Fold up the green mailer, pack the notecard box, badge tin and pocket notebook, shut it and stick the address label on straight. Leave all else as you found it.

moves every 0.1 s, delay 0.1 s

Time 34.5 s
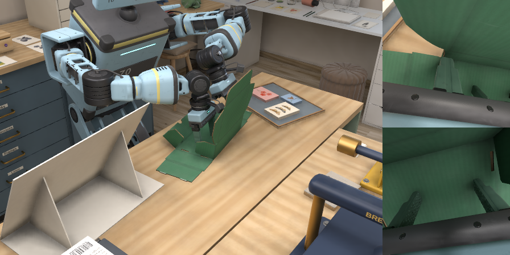C531 R510705556514599491452499412090e427648546 L538688579544586473449499414000e543632664

R496464495494501494460
R488471491493501487460
R485478487492500483500
R486479486492499482500
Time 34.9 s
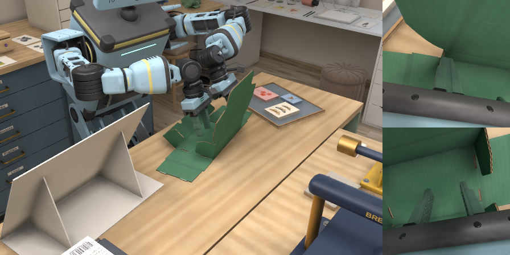C531 R505690552533592480452498413035e416642541 L538688579544586473449500414000e543632664

R486481487492499483500e459493487
R486483486492500483500e459497489
R483489483492500483500
R481497482492500484500
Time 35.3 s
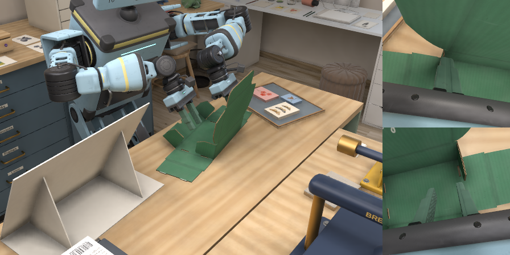C531 R499684547553580471452500412035e398641536 L538688579544586473449499414000e543632664

R484512485493500488500
R489528489496500492500
R498543492
R506547493499500499500
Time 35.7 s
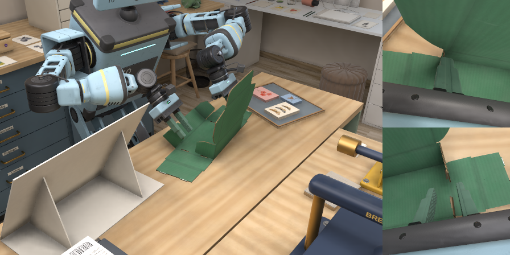C531 R494694542563570466452501412035e387650534 L538688579544586473449500414000e543632664

R516531491
R522510488
R524504486
R524508486e518499502
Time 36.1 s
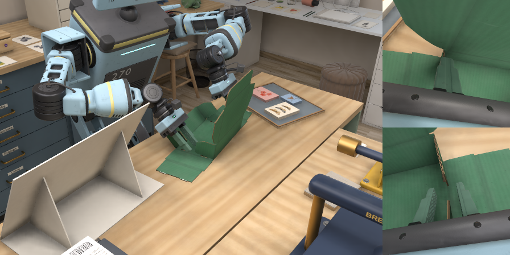C531 R501700538563569466452500412035e394654535 L538688579544586473449499414000e543632664

R521512487
R517514490 L504513500
R510512494
R504510497
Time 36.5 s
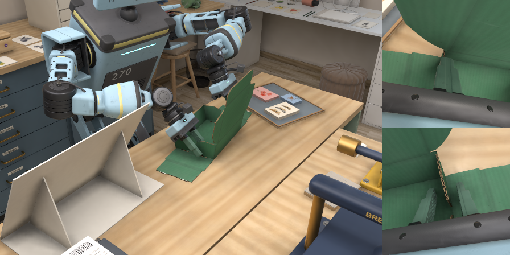C531 R508701535563570466452500412035e399653535 L538688579544586473449499414000e543632664

hold
hold
R502508498
R504508497
hold
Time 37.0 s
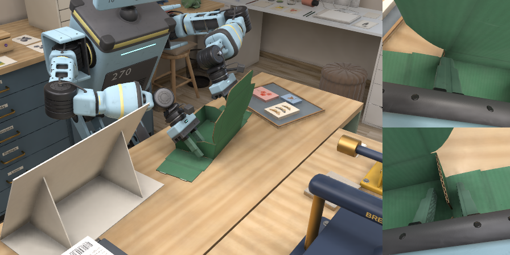C531 R508702534562570466452500412035e400654536 L538688579544586473449499414000e543632664

R502507498
hold
hold
R500506499500500499465
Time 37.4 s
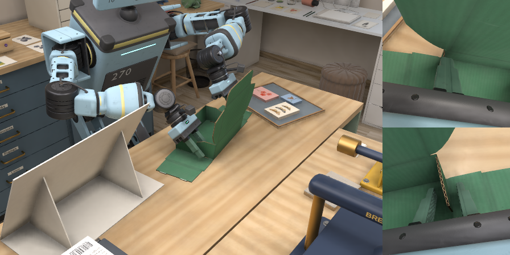C531 R509702534563570466452500412035e400654536 L538688579544586473449499414000e543632664

hold
hold
R501506498
hold
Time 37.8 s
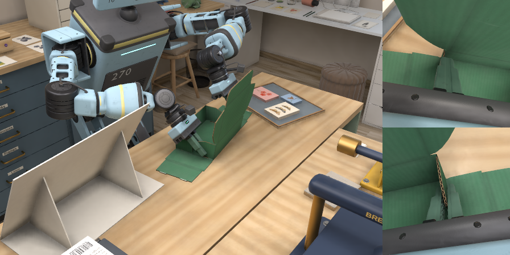C531 R509702534563570466452500412003e400654536 L538688579544586473449499414000e543632664

hold
L503512499
R501508498 L502508498
R501510498 L501503497
L501499497e498494500
L501495501e499494501
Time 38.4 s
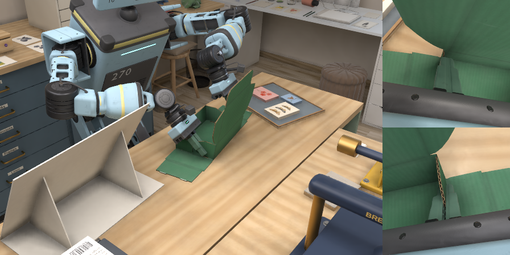C531 R509702534563570466452500412002e400654536 L538688579544586474449500414000e543631663

L498490516500500501500e506491515
L495489532501500503500
L499496536503500508500
L504506533505500514500
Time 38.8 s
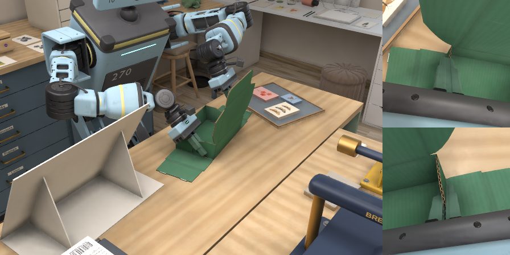C531 R509702534563570466452500412002e400654536 L536684588541588475449499414000e547629672

L507511530506500517500
L508512530506499517500
L508512530506499517500
L509512531507500517500
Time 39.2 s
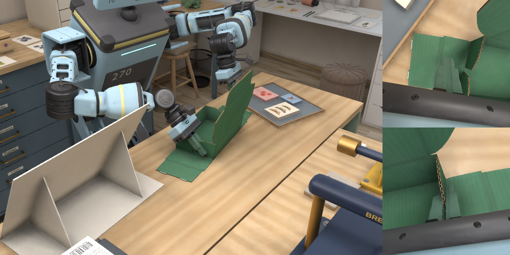C531 R509702534563570466452500412002e400654536 L539688601519596482450494413000e553634686

L509512531506500517500e508511528
L508511528506500516500
L505507517504500510500
L502503505
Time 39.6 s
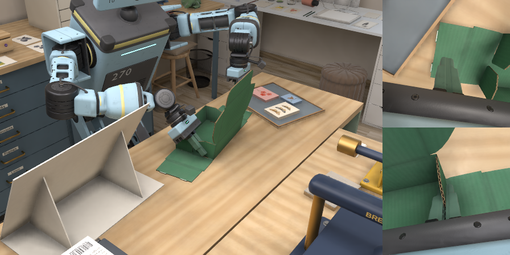C531 R509702534563570466452500412002e400654536 L542692614496599490452489413000e556639696

hold
hold
hold
hold
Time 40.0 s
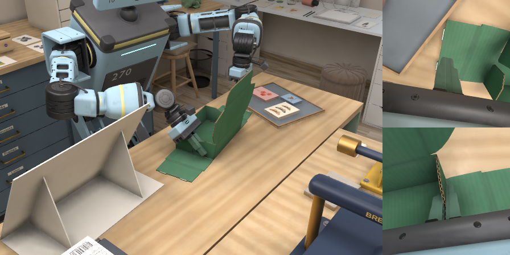C531 R509702534563570466452500412002e400654536 L542692615495599491452489413000e556639696

hold
L500500499
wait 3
L501522499500500500535
L501540498
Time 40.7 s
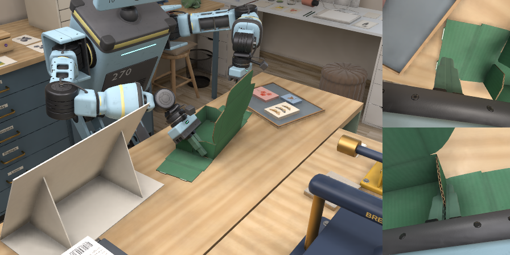C531 R509702534563570466452500412002e400654536 L542695615495599490452489413003e556640696

L501537499
L501520499500500501500
L501508499
hold
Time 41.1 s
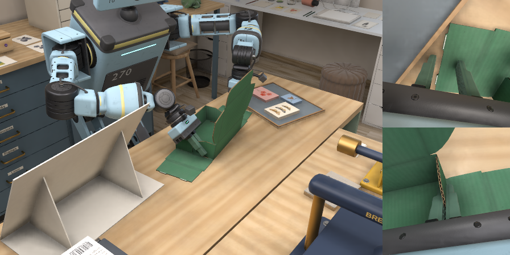C531 R509702534563570466452500412002e400654536 L542704615495599490452489413035e556645695

hold
L498504496
L496503493500499500500
L494503490e498496490
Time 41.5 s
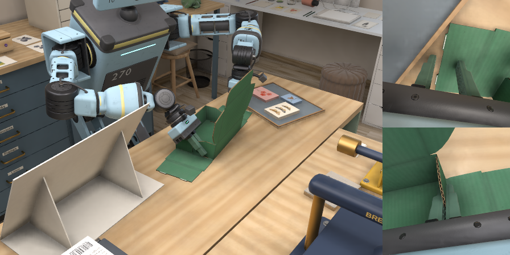C531 R509702534563570466452500412002e400654536 L542704614495600491452490413036e556645694

L494503490e498497490
L496502492
L498500494
L498497494497500502500
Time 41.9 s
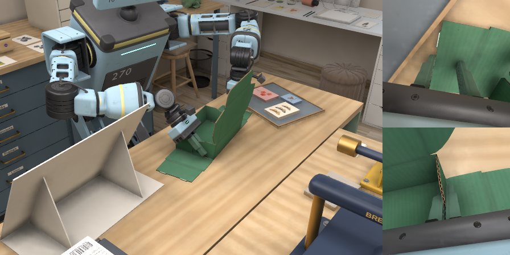C531 R509702534563570466452500412002e400654536 L540704612496600492453491412037e556643692

L497492494495500503500
L497487494492500505500
L496484493489500506500
L495482490486500508500
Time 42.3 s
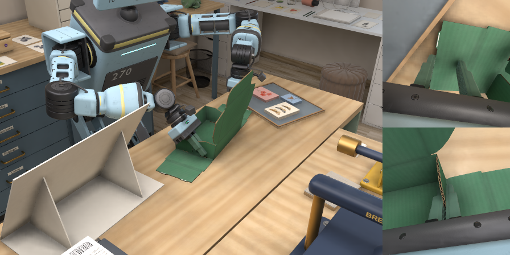C531 R509702534562570466452500412002e400653536 L540701612492599485454483413037e557644696

L493481486484501509500
L491482482483501509500
L489485478482500510500
L487491474483500510500
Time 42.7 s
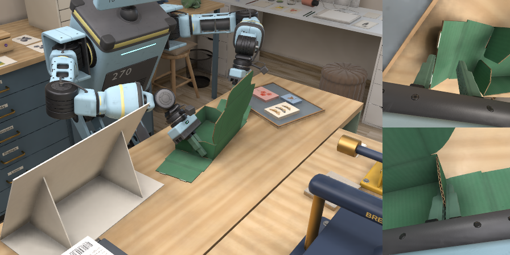C531 R509702533562570465452500413002e400654536 L538692608482592465457461419037e557646704

L486498473486501508500
L486507473491501506500e500508490
L488514476496500503500
L497520493507500497500
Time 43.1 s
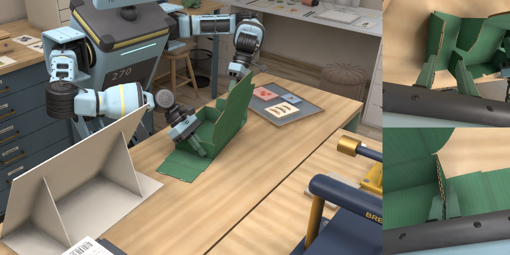C531 R509702533562570465451500413002e400654536 L532690598473583451461444427035e557648700

L507513509515500492500
L512510519519500489500
L512510520519500489500
L509506512513500493500
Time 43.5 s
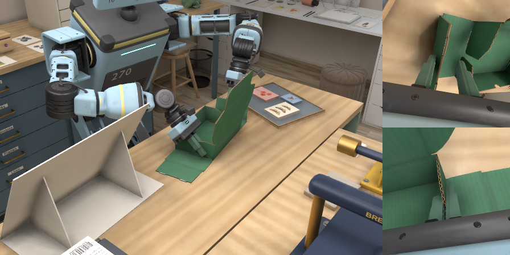C531 R509702533562570466452500412002e400653536 L536695604486595473455469416035e556644694

R501511501500500499500 L505502504
hold
hold
hold
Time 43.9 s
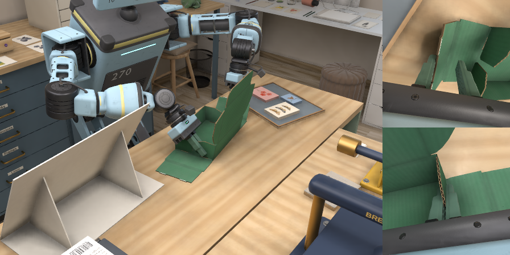C531 R509702533562570465452500412002e400653536 L537695605488597477454474415035e556643693

hold
L500501499
hold
L500501499
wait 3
L500501499500500500465
hold
hold
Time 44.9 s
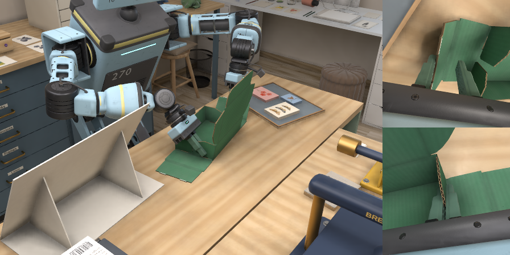C531 R509702533562570465452500412002e400653536 L536695605488597477454474415035e556643693

hold
hold
hold
hold
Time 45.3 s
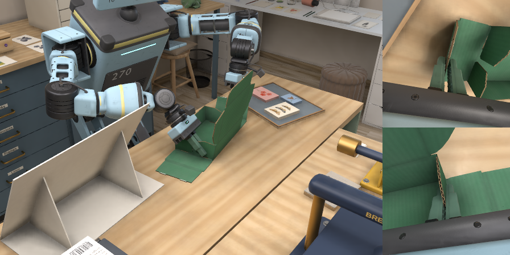C531 R509702534562570465452500412002e400653536 L536695605488596477454474415003e556643693

L502501501
L502499500
L501495498
L500489496502500499500e498489493
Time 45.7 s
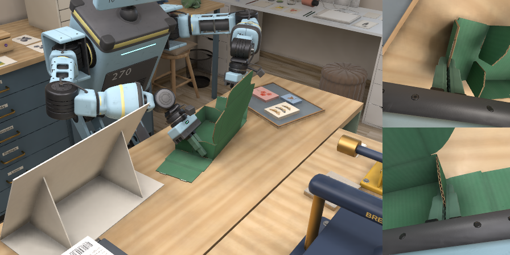C531 R509702534562570465452500412002e400654536 L536694605488596477454474415002e556643693

L498484494504500498500
L496480490506500497500
L494477486507500496500
L492477481507500496500
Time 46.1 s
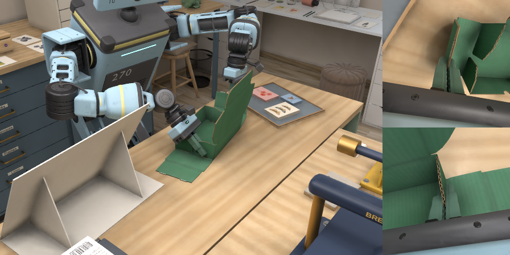C531 R509702534562570465451500413002e400654535 L534685601493599487453485413002e553636684

L489480477507500496500
L487484473507500496500
L486489470508500496500
L489493476506500496500
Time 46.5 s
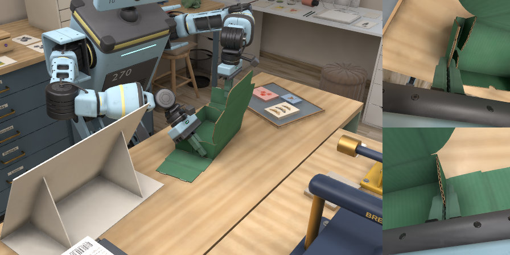C531 R509702534562570465451500413002e400654536 L528678590499600500453499412002e545630667

L494498487
hold
L501501498
hold
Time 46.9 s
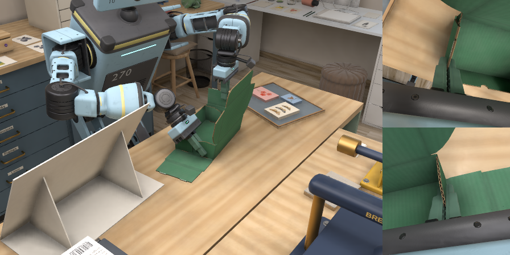C531 R509702534562570465451500413002e400654535 L527678589500600501453500412002e542630663

L503502502498500500533e504497508
L508504511495500502500
L512502519493500503500
L514497522492500504500
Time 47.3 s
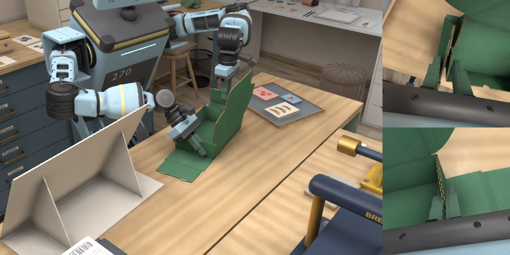C531 R509702534562570465451500413002e400654536 L530678594497600493453492412035e547630671

L516494522493500504500
L521497525496500503500
L525500526498500502500e511504534
L526500527499500501500e509503534
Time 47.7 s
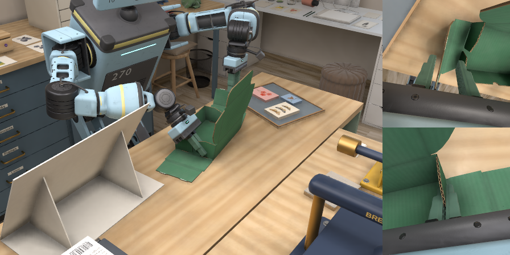C531 R509702534562570465451500413002e400654536 L539677605493599487453485413035e553632686

L526509525498500502500e508507532
L527526523496500503500
L518532508493500504500
L499521483490500505500
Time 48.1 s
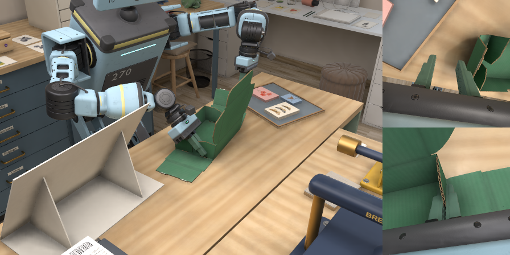C531 R509702534562570465451500413002e400654536 L548686612488597478454476415035e556638700

L483511464488500507500
L479506460486500508500
L481505463485500508500
L482509465485500508500e500514492
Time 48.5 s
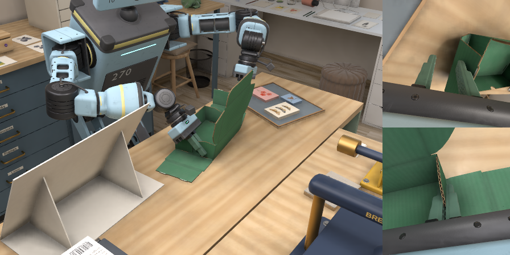C531 R509702534562570465451500413002e400654536 L540688598479590462457457421035e556645695

L485508470487499505500
L489506478490497499500
L492504484493495495500
L493503486495494493500
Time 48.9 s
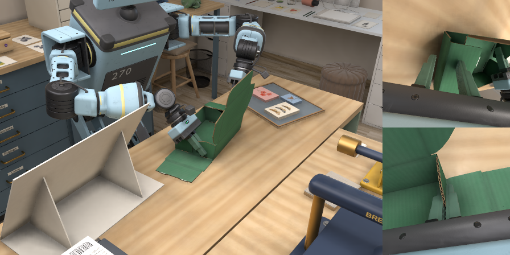C531 R509702534562570465451500413002e400653536 L535689587482582446461444427036e556647693

L493504487497494491500
L494505488500494488500
L495505488503494487500
L495504488503493486500e492485474
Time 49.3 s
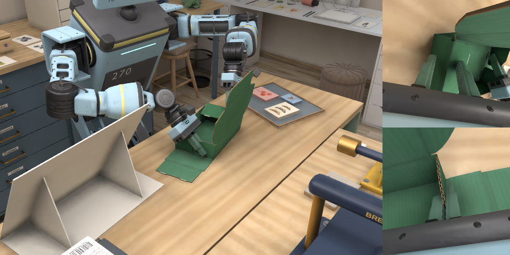C531 R509702534562570465451500413002e400653536 L532690583498583444459449425036e555644687

L497504491502494489500e493486480
L499503496501497494500e496492490
L501502498501500498497e499499497
L501502498501500500496
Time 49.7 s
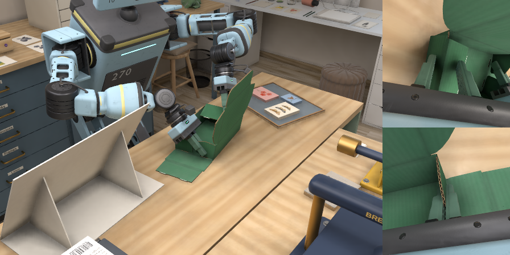C531 R509702534562570465451500413002e400654536 L531691581510584446458455422034e553640682

L501502498500500500509
hold
hold
hold
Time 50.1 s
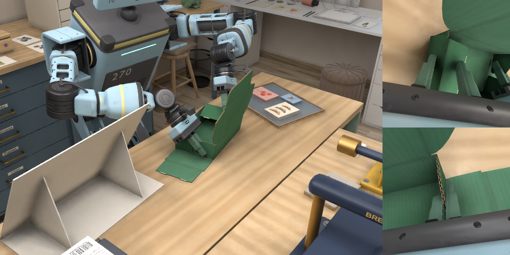C531 R509702534562570465451500413002e400654536 L531690581510583446457454422036e553640682

L500505498502498493500
L500507497504496486500
L499509497504495484500
L499510497504495484500
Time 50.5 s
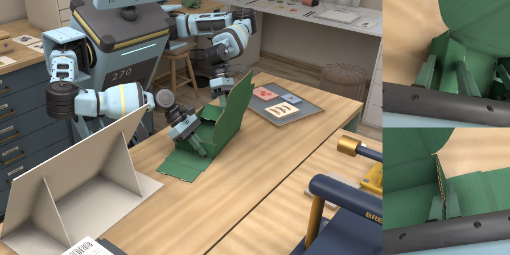C531 R509702534562570465451500413002e400654536 L531692581529582451455467417036e551637676

L500510498505496484500
L501510499505497484500e488492478
L502510501504497484500e487493478
L503510503505498485500
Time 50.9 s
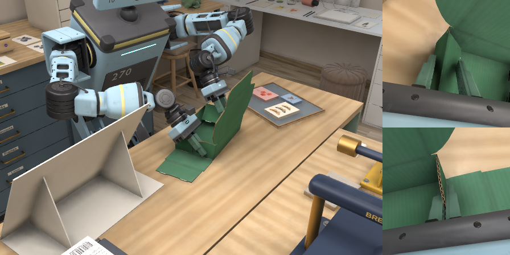C531 R509702534562570465451500413002e400654536 L530695581548577457453482414035e546634666

L505510506509499488500
L507513509513499491500
L507515508512499494500
L506518506509499496500
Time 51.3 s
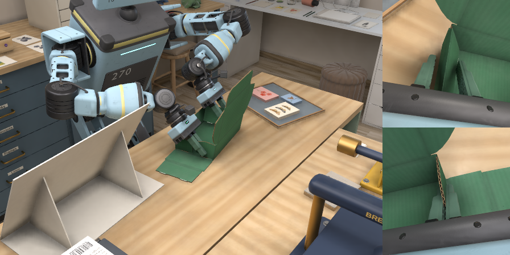C531 R509702534562570465451500413002e400654536 L531697583559573466452498413037e542634661

L506519506511499496500
L507517508513499495500
L507516508511498496500
L506515507e494501492
